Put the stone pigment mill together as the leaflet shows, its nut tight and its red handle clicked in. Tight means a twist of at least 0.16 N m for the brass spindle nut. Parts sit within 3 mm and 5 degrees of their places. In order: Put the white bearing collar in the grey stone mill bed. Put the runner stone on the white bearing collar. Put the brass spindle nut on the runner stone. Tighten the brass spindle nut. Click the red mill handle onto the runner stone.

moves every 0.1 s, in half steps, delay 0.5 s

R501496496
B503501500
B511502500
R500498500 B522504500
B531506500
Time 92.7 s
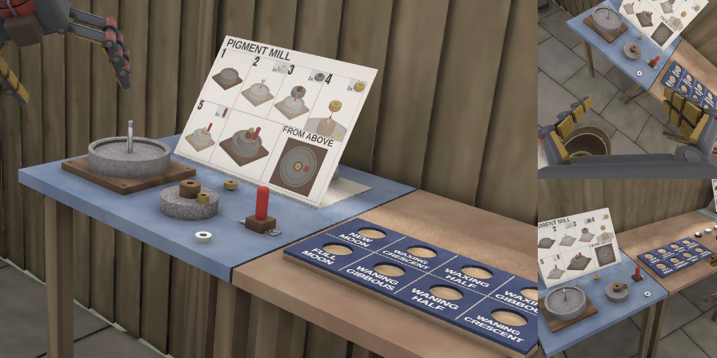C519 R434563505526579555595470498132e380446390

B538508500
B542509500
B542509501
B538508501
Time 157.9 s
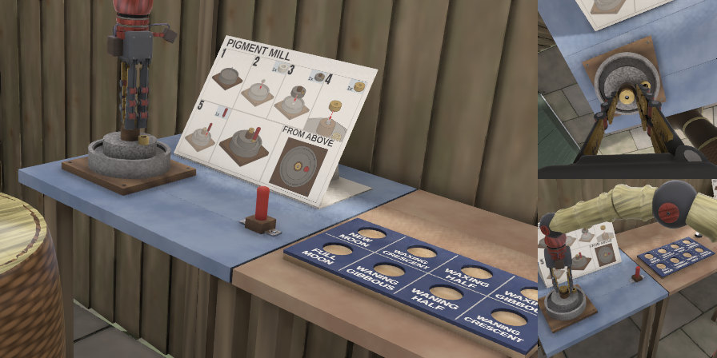C519 R431607635500600501571500429037e415495538

R501496496500500500500
hold
hold
hold
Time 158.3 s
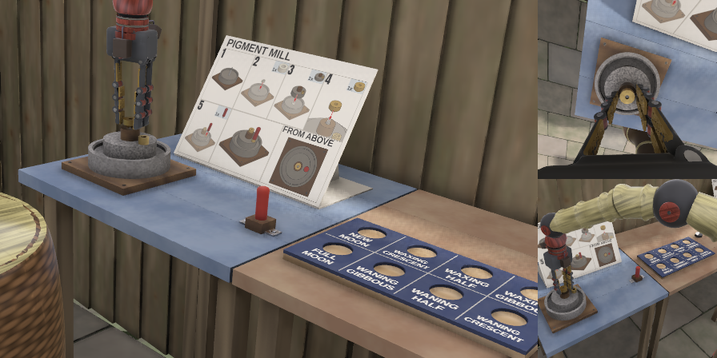C519 R431607635500600500593500464037e415496537

R501494496
hold
hold
hold
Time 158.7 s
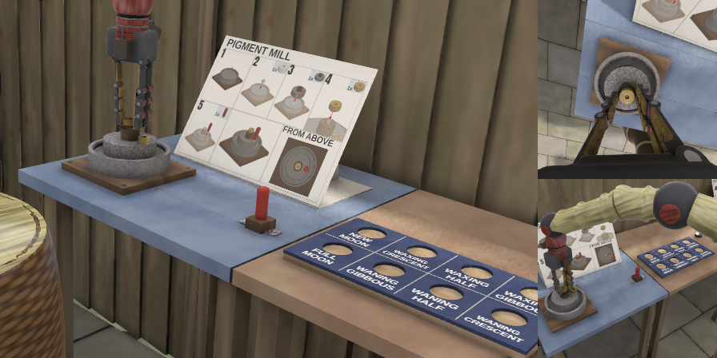C519 R431607635500600500593500464031e415497537

hold
R501494496500544500500
R501494496500586500500
R501494496500608500500
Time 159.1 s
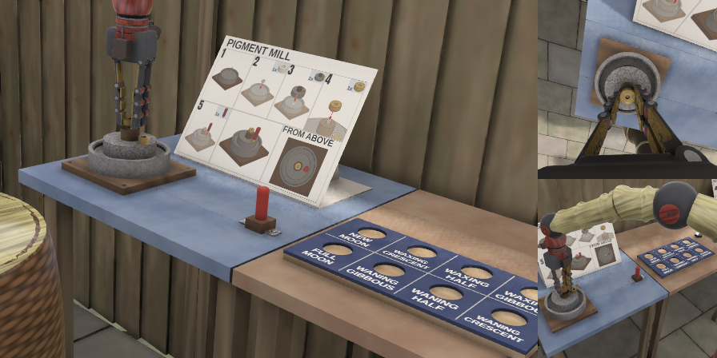C519 R431607635500600500593500463028e415497537

R503494497500608500500
R503494497500608500500
R504494495500610500500
R502494494502610501500
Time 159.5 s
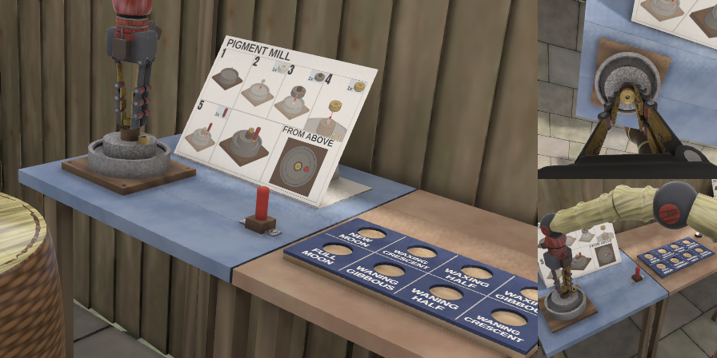C519 R431607635500600500584500446027e415496537

R502494494501610502500
R502494494501608502500
R502494494500608500500
R502494494500610500500
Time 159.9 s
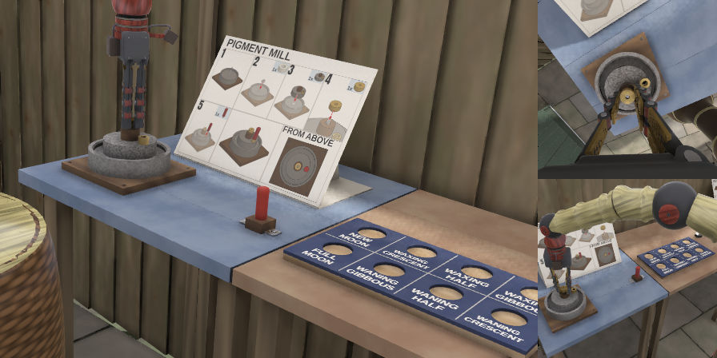C519 R431607635501600500523500403027e415497538

R502494494500610500500
R502494494500610500500
R502494494499610502500
R500494494499608502500
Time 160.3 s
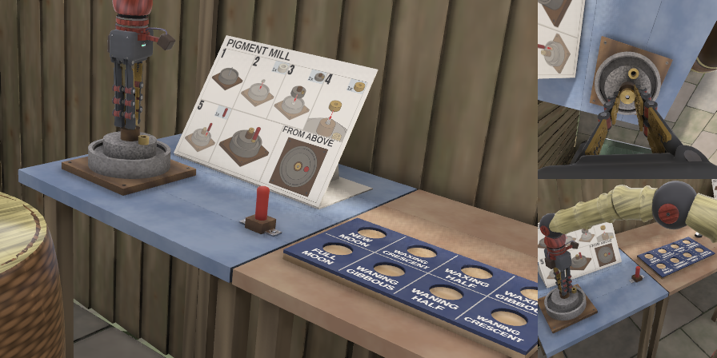C519 R431607635500600500448500415027e415496538

R500494494500608500500
R500494494499610502500
R500494494499610502500
R500494494499610502500
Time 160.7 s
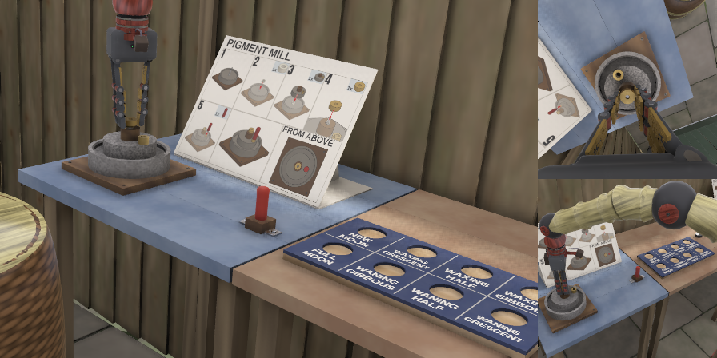C519 R431607635500600500403500477027e415496538

R500494494501608502500
R500494494501608502500
R499494496499608502500
R499494496499600502500
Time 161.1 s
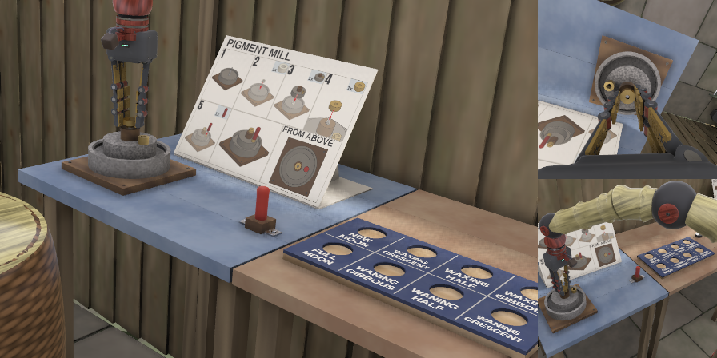C519 R431607635500600500414500552027e415496538

R499494496502588501500
R499494496500574500500
R499494496500564500500
R499494496502554501500
